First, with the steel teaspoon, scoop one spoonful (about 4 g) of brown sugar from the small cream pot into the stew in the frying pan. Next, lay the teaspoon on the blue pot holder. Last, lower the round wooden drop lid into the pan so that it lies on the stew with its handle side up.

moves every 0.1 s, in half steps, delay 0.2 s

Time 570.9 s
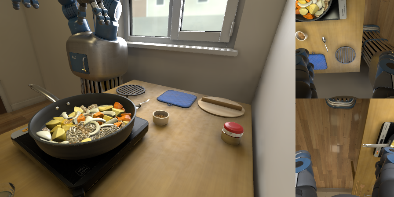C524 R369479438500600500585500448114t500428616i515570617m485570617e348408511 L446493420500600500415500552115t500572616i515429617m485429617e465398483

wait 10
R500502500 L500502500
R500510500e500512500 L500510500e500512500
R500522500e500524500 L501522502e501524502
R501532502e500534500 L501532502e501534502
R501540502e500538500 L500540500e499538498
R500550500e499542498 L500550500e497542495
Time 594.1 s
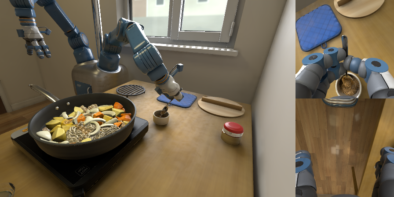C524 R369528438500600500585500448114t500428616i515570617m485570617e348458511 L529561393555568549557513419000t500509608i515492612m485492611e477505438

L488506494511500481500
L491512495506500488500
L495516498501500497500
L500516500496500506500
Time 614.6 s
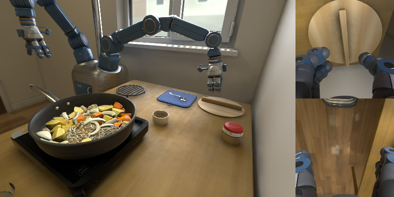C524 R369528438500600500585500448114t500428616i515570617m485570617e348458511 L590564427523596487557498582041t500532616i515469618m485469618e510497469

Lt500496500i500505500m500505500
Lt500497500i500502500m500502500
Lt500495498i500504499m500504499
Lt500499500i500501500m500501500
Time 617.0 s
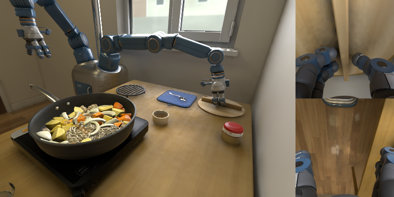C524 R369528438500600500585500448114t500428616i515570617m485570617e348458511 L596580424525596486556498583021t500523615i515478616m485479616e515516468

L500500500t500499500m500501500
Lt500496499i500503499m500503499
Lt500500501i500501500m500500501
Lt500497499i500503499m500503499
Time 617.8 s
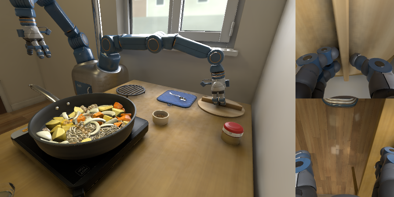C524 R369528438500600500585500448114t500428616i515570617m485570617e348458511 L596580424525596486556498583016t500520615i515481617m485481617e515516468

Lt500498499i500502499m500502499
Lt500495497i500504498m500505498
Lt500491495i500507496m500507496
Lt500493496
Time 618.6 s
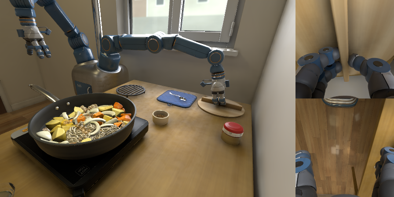C524 R369528438500600500585500448114t500428616i515570617m485570617e348458511 L595580424525596486556498583010t500516613i515484615m485484615e515517468

hold
hold
hold
L499492503
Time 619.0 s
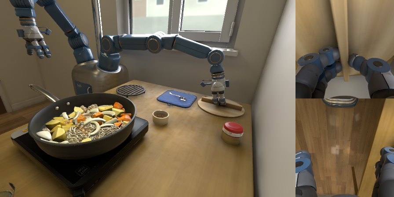C524 R369528438500600500585500448114t500428616i515570617m485570617e348458511 L596580424525596486556498583010t500516613i515484615m485484616e515517468

L497488504
L492480502
L487470502500502500500
L480454501500504500500
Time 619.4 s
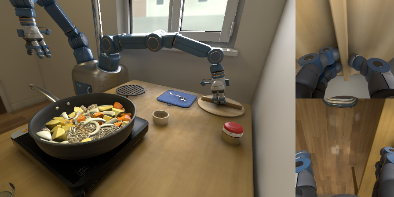C524 R369528438500600500585500448114t500428616i515570617m485570617e348458511 L595578424525596486556498583010t500516613i515484615m485484616e514513468

L471442500500506500500
L461434497500506500500
L453432494500508500500
L443438483500508500500
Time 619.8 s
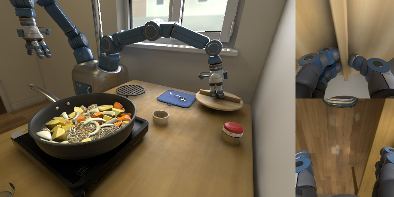C524 R369528438500600500585500448114t500428616i515570617m485570617e348458511 L589567424525596485559498581010t500516613i515484615m485484616e509496468

L434448474501508502500
L424458463501510502500
L416466454500510500500
L413472449500508500500
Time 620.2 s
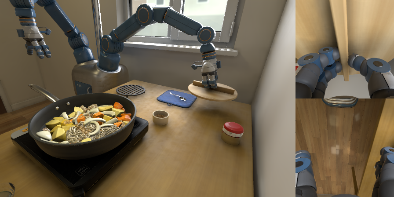C524 R369528438500600500585500448114t500428616i515570617m485570617e348458511 L575556418523596483564498577010t500516613i515484615m485484616e500481467

L412474447500508500500
L412476447500510500500
L410474448501510502500
L410474448501508502500
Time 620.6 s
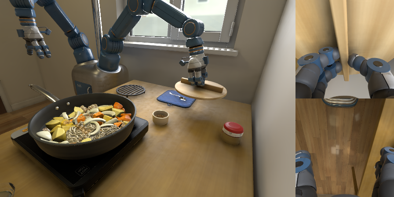C524 R369528438500600500585500448114t500428616i515570617m485570617e348458511 L558551408523596481568498573010t500516613i515484615m485484616e492473466

L410474448500508500500
L410476448500510500500
L412474447500510500500
L410476448500508500500
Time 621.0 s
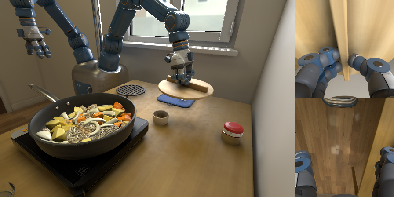C524 R369528438500600500585500448114t500428616i515570617m485570617e348458511 L538545397521596480573498568010t500516613i515484615m485484616e483467465

L410478448498508501500
L409482449498510501500
L409488449500510500500
L407494449501510502500
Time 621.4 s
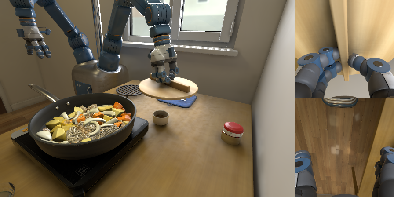C524 R369528438500600500585500448114t500428616i515570617m485570617e348458511 L516540384519596478578498562010t500516613i515484615m485484616e474464462

L406496452501508502500i500506497m500507496
L404498453500508500500
L404498453500510500500
L406500452500510500500e457514470
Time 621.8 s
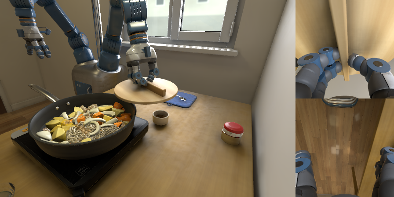C524 R369528438500600500585500448114t500428616i515570617m485570617e348458511 L496540373518596477582498557009t500516613i515484615m485484616e467465457

L406498452498508501500
L407500454498508501500
L412504456500508500500
L421512460500506500500
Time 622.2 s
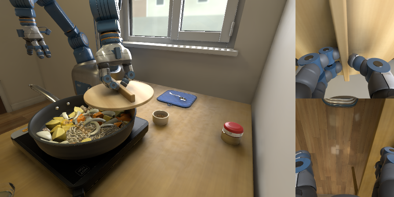C524 R369528438500600500585500448114t500428616i515570617m485570617e348458511 L478540364516596476585499552009t500516613i515484615m485484616e460468452

L433520466500504500500
L448528474
L465534483500502500500
L480532492
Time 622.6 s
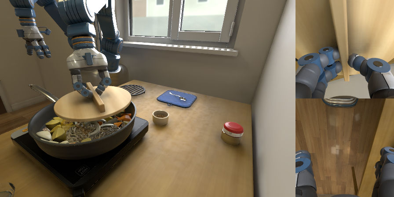C524 R369529438500600500585500448114t500428616i515570617m485570617e348458511 L460544355515596476587498548009t500516613i515484615m485484616e451476444

L491524495
L497516499
L500510500
hold
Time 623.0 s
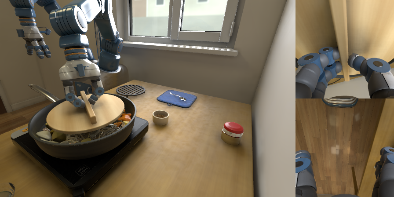C524 R369528438500600500585500448114t500428616i515570617m485570617e348458511 L457550353515596476588498548009t500516613i515484615m485484616e450479442

hold
hold
L501500502
L501502502
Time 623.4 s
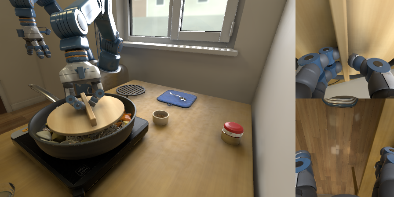C524 R369528438500600500585500448114t500428616i515570617m485570617e348458511 L457551353515596476588498548009t500516613i515484615m485484616e449480441

L500502500t500495498
L500504500
L501504502
L501504502
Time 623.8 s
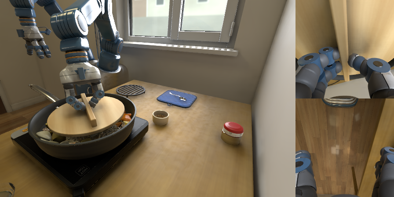C524 R369529438500600500585500448114t500428616i515570617m485570617e348458511 L457552353515596476588498548010t500516614i515484615m485485616e449480441

L501502502
L498504501
L498504501
L500504500
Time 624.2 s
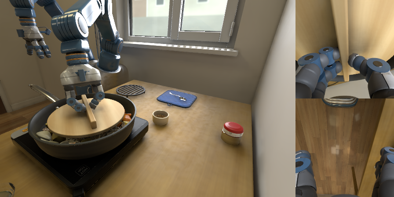C524 R369528438500600500585500448114t500428616i515570617m485570617e348458511 L457553353515596476588498548010t500517614i515484615m485485616e450480441

L501502502
L501502502
L501504502
L500504500
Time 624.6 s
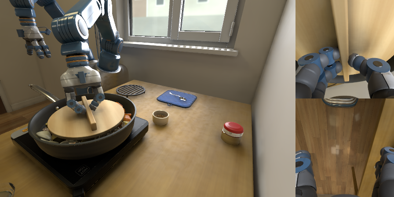C524 R369528438500600500585500448114t500428616i515570617m485570617e348458511 L457555353515596476588498548010t500517614i515484615m485485616e449481441

L500504500
L501504502
L501506502
L500506500
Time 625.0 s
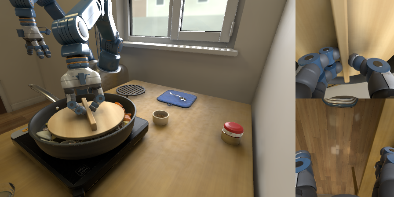C524 R369528438500600500585500448114t500428616i515570617m485570617e348458511 L457556354515596476588498548009t500517614i515484615m485485615e449481441

L500508500
L500498500
hold
hold
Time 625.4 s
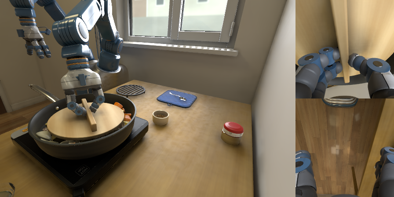C524 R369528438500600500585500448114t500428616i515570617m485570617e348458511 L457556353515596475588498548009t500517614i515484615m484485615e449481441

hold
hold
hold
L501500502m500505497
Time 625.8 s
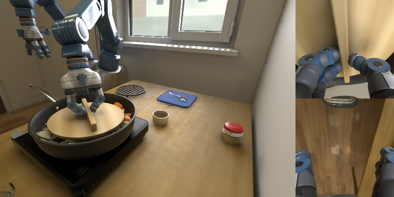C524 R369528438500600500585500448114t500428616i515570617m485570617e348458511 L457556353515596476588498548010t500517614i515484615m485485615e449481441

Lt500498499i500502499m500502499
Lt500501500i500499500m500499500
Lm500499500
Lt500502500i500498500m500498500
